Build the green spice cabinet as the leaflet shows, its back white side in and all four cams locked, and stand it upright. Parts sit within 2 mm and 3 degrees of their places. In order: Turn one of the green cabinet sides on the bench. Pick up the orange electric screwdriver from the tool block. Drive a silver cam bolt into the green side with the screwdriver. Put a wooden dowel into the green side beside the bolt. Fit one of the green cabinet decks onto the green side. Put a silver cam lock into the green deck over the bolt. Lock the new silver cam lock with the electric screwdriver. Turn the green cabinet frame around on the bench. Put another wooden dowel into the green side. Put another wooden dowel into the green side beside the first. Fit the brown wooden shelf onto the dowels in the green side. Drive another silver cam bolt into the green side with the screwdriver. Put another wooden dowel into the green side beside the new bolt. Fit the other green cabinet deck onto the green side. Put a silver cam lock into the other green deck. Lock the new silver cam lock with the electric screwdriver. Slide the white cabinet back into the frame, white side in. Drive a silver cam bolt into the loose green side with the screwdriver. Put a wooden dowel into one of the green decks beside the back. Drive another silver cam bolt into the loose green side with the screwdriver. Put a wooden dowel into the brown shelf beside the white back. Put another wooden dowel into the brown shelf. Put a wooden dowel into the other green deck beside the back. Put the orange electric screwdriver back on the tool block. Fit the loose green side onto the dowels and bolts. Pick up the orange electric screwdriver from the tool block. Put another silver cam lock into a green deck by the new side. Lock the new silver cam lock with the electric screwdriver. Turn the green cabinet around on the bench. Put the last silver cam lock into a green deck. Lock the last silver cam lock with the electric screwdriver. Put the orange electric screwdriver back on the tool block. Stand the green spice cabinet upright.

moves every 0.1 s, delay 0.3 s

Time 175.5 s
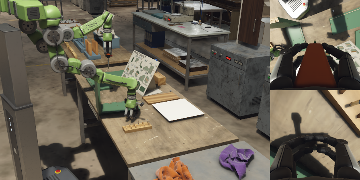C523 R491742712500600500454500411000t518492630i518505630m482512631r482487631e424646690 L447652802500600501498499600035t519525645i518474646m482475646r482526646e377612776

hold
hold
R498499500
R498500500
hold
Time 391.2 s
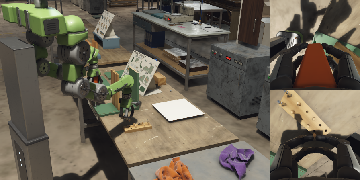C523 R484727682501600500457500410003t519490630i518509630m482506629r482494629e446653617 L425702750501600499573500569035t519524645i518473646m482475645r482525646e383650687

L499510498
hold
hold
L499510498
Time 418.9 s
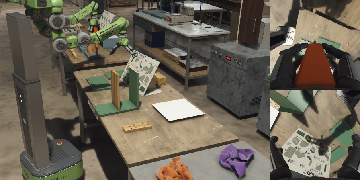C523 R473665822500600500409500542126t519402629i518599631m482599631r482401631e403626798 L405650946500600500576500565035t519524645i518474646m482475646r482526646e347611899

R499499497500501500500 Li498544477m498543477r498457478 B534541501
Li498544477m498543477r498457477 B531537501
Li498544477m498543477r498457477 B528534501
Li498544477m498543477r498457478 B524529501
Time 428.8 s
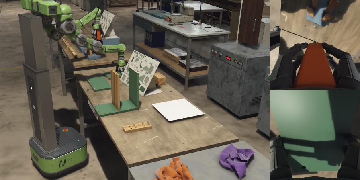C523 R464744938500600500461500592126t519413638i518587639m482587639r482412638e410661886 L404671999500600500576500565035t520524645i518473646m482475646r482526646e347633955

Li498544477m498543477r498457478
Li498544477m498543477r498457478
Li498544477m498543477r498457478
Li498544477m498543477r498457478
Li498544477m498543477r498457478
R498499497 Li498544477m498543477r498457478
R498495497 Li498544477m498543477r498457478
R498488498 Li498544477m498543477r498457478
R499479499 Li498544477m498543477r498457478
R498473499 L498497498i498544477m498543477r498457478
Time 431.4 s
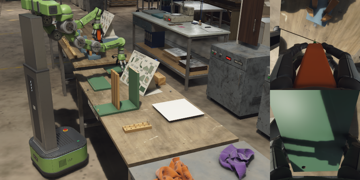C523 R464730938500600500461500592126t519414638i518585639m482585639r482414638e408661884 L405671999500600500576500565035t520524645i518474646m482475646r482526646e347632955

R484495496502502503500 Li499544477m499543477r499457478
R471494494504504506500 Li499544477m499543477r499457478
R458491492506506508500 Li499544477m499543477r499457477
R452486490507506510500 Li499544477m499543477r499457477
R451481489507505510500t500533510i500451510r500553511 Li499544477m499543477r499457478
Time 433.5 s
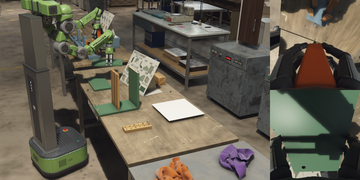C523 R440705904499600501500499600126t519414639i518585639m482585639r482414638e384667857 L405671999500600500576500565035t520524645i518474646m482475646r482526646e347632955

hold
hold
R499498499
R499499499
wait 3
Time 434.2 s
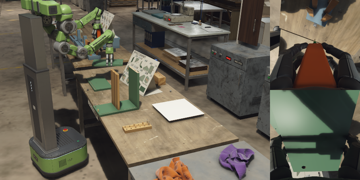C523 R441705904500600500500500600126t519414639i518585639m482585639r482414638e384667857 L405671999500600500576500565035t520524645i518474646m482475646r482526646e347632955

B500500496
B499500485
B497499472
Ri500452511m500450511r500554511 B496499459
B495499448
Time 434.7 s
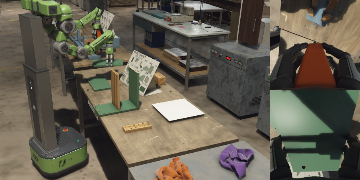C523 R441705903500600500500500600126t519414639i518585639m482585639r482414638e384667857 L405671999500600500576500565035t520524645i518474646m482475646r482526646e348632955

B495499439
B494499433
B494499429
R499498500 B493499426
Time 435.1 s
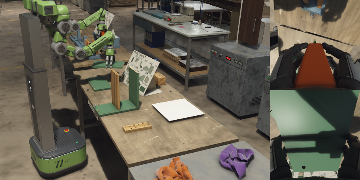C523 R443705887500600500512500599126t519414639i518585639m482586639r482414638e381667848 L420671990500600500583500556035t520524645i518474646m482475646r482526646e357632950

B494498426
B494498429
B494499435
B494499442
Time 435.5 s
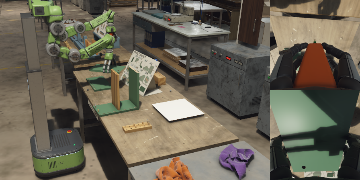C523 R443705857500600500533500594126t519414639i518585639m482586639r482414638e374667832 L442671962500600500593500537035t520524645i518474646m482475646r482526646e372632937

B496499452
B497500463
B498500476
B499500489
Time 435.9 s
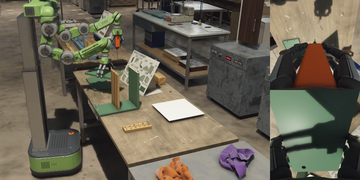C523 R437705829500600500551500586126t519414639i518585639m482586639r482414638e364667819 L457671932500600500599500517035t520524645i518474646m482475646r482526646e384632922

hold
hold
hold
hold
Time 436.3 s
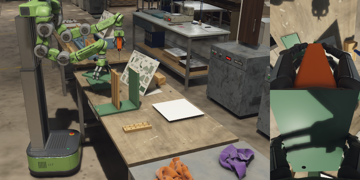C523 R433705819500600500558500582126t519414639i518585639m482586639r482414638e360667815 L461671920500600500600500509035t520524645i518474646m482475646r482526646e387632915

hold
hold
hold
Rt500534510i500453511r500555511
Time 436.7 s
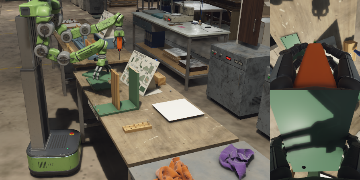C523 R433705819500600500558500582126t519414639i518585639m482586639r482414638e360667815 L461671921500600500600500509035t520524645i518474646m482475646r482526646e387632915

hold
hold
R496499495498501501500
R493500488495503502500
R488503478490505503500
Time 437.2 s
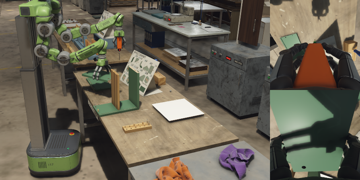C523 R433705819500600500558500582126t519414639i518585639m482586639r482414638e360667815 L461671920500600500600500509035t520524645i518474646m482475646r482526646e387632915

R485505470486507503500
R483507466485508504500
R482508464484509505500
R482508463483509505500
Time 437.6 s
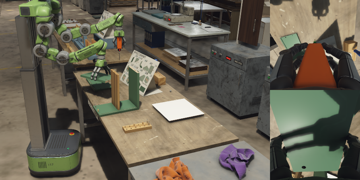C523 R430707812496599489562511578126t519414639i518585639m482586639r482414638e358666814 L461671920500600500600500509035t520524645i518474646m482475646r482526646e387632915

R482507463483509505500
R482506464483509504500
R482505466483508504500
R481502467482507505500
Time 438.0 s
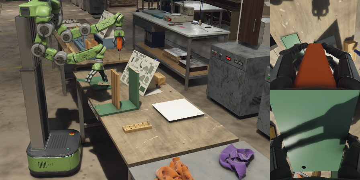C523 R422711795487593467570533563126t519414639i518586639m482586639r482414638e355667814 L461671920500600500600500509035t520524645i518474646m482475646r482526646e387632915

R481499469482506505500
R481496471482506504500
R480494472481505504500
R480491474481504504500
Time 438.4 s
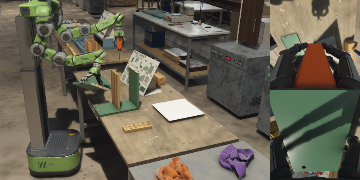C523 R414713780476581446574551544126t519414639i518586639m482586639r482414638e352669813 L461671920500600500600500509035t520524645i518474646m482475646r482526646e387632915

R480489475482504505500
R480488476482504505500
R481488477481503504500
R482488478481502504500
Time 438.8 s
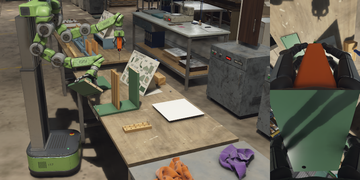C523 R405709767467561428573565522126t519415639i518586639m482586639r482414638e349670813 L461671920500600500600500509035t520524645i518474646m482475646r482526646e387632915

R483487481482501505500
R485485484482501505500
R486484486481500504500
R487484488481499505500
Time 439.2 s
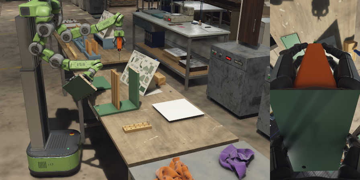C523 R397704756460536416568573499126t519415639i518586639m482586639r482414638e346672812 L461671920500600500600500509035t520524645i518474646m482475646r482526646e387632915

R488483490482498505500
R490481492482498505500
R491480494482498505500
R493479496481497505500
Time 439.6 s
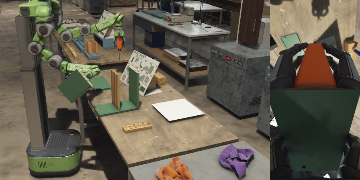C523 R392696750459508409563574478126t519415639i518586639m482586639r482414638e343674812 L461671920500600500600500509035t520524645i518474646m482475646r482526646e387632915

R495479497481497505500
R498477497482497505500
R500476498482497506500
R501475499482497505500
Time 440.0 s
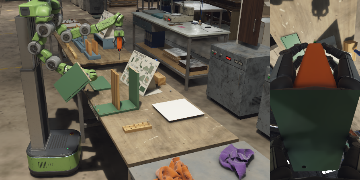C523 R389687748463480409559570460126t519415639i518586638m482586639r482414638e339676812 L461671920500600500600500509035t520524645i518474646m482475646r482526646e387632915

R503474500481497505500
R506474502481497505500
R507475502483498505500
R504484501490499503500
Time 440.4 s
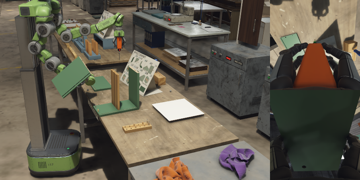C523 R390676747470453417556561445126t519415639i518586638m482586639r482414638e338678812 L461671920500600500600500509035t520524645i518474646m482475646r482526646e387632915

R500494501
hold
hold
hold
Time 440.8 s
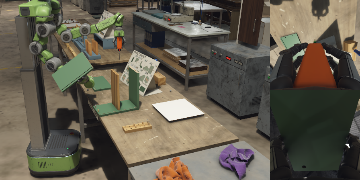C523 R393668748475436427555553435126t519415639i518586638m482586639r482414638e339679811 L461671920500600500600500509035t520524645i518474646m482475646r482526646e387632915

hold
R503486501492499502500
R507475502484497504500
R509472502481497505500
R509474503481497506500
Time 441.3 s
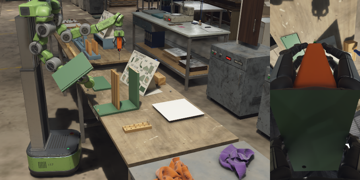C523 R393667748475435428555552434126t519415639i518586638m482586639r482414639e339679811 L461671920500600500600500509035t520524645i518474646m482475646r482526646e387632915

R510476503482497507500
R510480504483497507500
R510483504484498508500
R511486504484498509500
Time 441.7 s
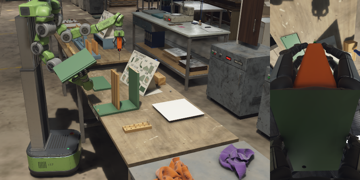C523 R398655750484416449554536424126t519415639i518586638m482586639r482414638e341679809 L461671920500600500600500509035t520524645i518474646m482475646r482526646e387632915

R512490505484498510500
R513494506484498511500
R514497506485498512500
R514500506486499512500
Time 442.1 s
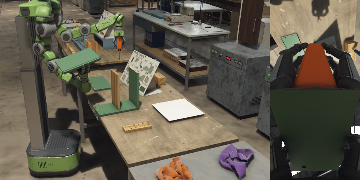C523 R404649752497404471553523419126t519415639i518586638m482586639r482414638e344680807 L461671920500600500600500509035t520524645i518474646m482475646r482526646e387632915

R514501507486499512500
R514502507486499513500
R514502507485499513500
R515503507485499513500
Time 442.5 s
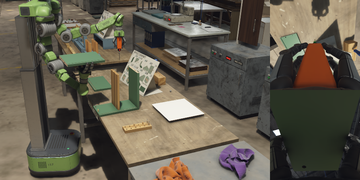C523 R412649755515401493552514416126t519415639i518586638m482586639r482414638e345680803 L461671920500600500600500509035t520524645i518474646m482475646r482526646e387632915

R514503506486499513500i500452511m500448511r500553511
R512505504487500514500
R510509501487500515500
R509513499488500515500
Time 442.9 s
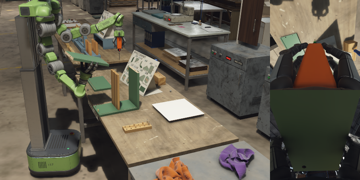C523 R420652759534407515551505414126t519415639i518586638m482586639r482414638e346681800 L461671920500600500600500509035t520524645i518474646m482475646r482526646e387632915

R507517496489501515500
R505520493489502515500
R502523490490502516500
R501527488491502517500
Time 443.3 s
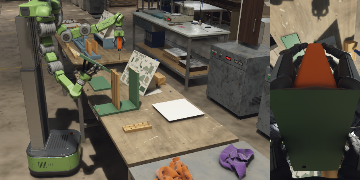C523 R425658759554421531551501414126t519415639i518586638m482586639r482414638e346681797 L461671920500600500600500509035t520524645i518474646m482475646r482526646e387632915

R500529487491503517500
R500529487492503517500
R500529487492503518500
R500529487491503518500
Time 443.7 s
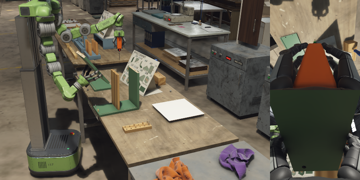C523 R427671754572442539548500412126t519415639i518586638m482586639r482414638e345681793 L461671920500600500600500509035t520524645i518474646m482475646r482526646e387632915

R500529487491503517500
R501529486491502517500
R501528487492502517500
R501526488492503515500
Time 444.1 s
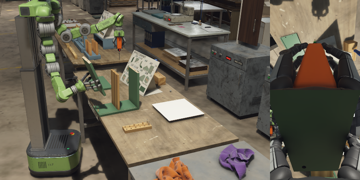C523 R428685748586468541544501410126t519415639i518586639m482586639r482414638e343680789 L461671920500600500600500509035t520524645i518474646m482475646r482526646e387632915

R500519492494502511500
R499510495496501508500
R498504498498501504500
Lt498469485i501544477m501543477r501457478
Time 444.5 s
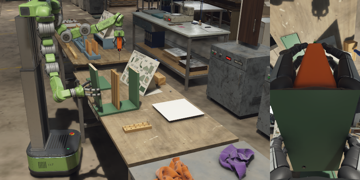C523 R429699742591494540540500408126t519415639i518586639m482586639r482414638e344679785 L461671920500600500600500509035t520524645i518474646m482475646r482526646e387632915

hold
hold
hold
hold
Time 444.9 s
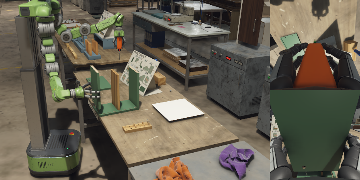C523 R429702741592500539539500408126t519415639i518586639m482586639r482414638e343679785 L461671920500600500600500509035t519524645i518474646m482475646r482526646e387632915

R500497503
hold
hold
hold
hold
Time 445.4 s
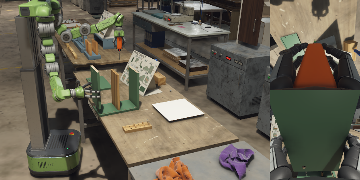C523 R429702741592500539539500408126t519415639i518586639m482586639r482414638e343679785 L461671920500600500600500509035t519525645i518474646m482475646r482526646e387632915

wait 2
R499501500
R499504500
R499506500
R499506500
hold
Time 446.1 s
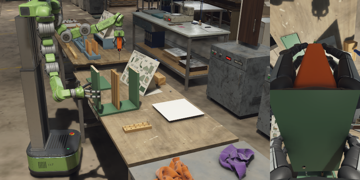C523 R429702741592500539539500408126t519415639i518586639m482586639r482414638e344679785 L461671920500600500600500509035t519525645i518474646m482475646r482526646e387632915

R499499501
hold
hold
hold
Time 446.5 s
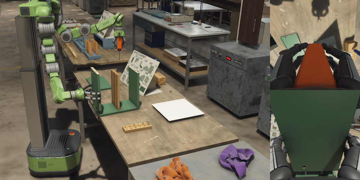C523 R430705741592500539539500408126t519415639i518586639m482586639r482414638e344679783 L461671920500600500600500509035t519525645i518474646m482475646r482526646e387632915

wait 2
R498500501
R498501501
R498501501
R499501501
R499501501
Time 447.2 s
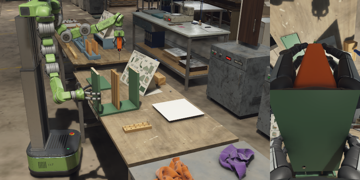C523 R430705741592500539539500408126t519415639i518586639m482586639r482414638e344679783 L461671920500600500600500509035t519525645i518474646m482475646r482526646e387632915

R499501501
hold
hold
hold
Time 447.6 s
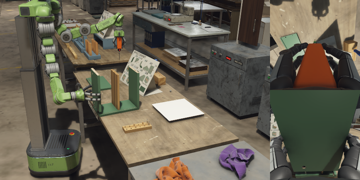C523 R430707741592500539539500408126t519415639i518586639m482586639r482414638e344679783 L461671920500600500600500509035t519525645i518474646m482475646r482526646e387632915

R498500501
R498502501
R499503501t500532510i500451511m500447511r500552511
R499503501
hold
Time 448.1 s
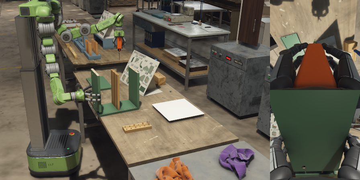C523 R430708741592500539539500408126t519415639i518586639m482586639r482414638e344679783 L461671920500600500600500509035t519525645i518474646m482475646r482526646e387632915

hold
hold
R499501501
R499502501
R499503501
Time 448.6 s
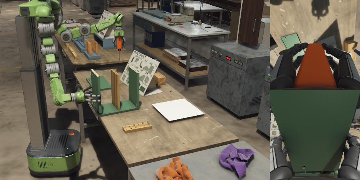C523 R430709741592500540540500408126t519414639i518586639m482586639r482414638e345679782 L461671920500600500600500509035t519525645i518474646m482475646r482526646e387632915

R498504500
hold
hold
hold
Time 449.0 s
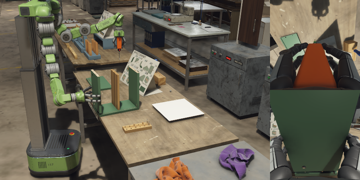C523 R430709741592500540540500408126t519414639i518586639m482586639r482414638e345679782 L461671920500600500600500509035t519525645i518474646m482475646r482526646e387632915

R499504501
R499505501
R499505500
R499506500
hold
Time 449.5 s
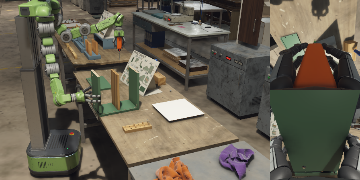C523 R430710741592500540540500408126t519414639i518586639m482586639r482414638e345679781 L461671920500600500600500509035t519525645i518474646m482475646r482526646e387633915

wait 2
R499504501
R498503501t499524508i500464510m500460511r500539511
Rt500508504i500488506m500487506r500513506
Rt500499500i500501500m500501500r500499500
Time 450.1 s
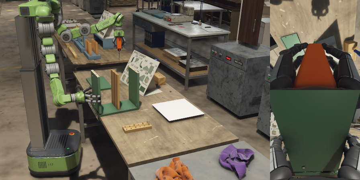C523 R430710741592500540540500408126t519414639i518586639m482586639r482414638e345679781 L461671921500600500600500509035t519525645i518474646m482475646r482526646e388633915

Rt500499499i500501499m500501499r500499499
Rt500499499i500501499m500501499r500499499
Rt500498498i500501498m500501498r500499498
Rt500493495i500506497m500505497r500494497
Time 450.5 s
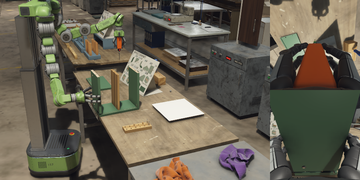C523 R430710741592500540540500408126t519413638i518587638m482587638r482412637e345680781 L461671920500600500600500509035t519525645i518474646m482475646r482526646e388632915

R499499501t499491493i500511494m500511494r500489494
Rt499494495i500508496m500508496r500491496
Ri500502498m500503498r500497498
R498499500r500502501
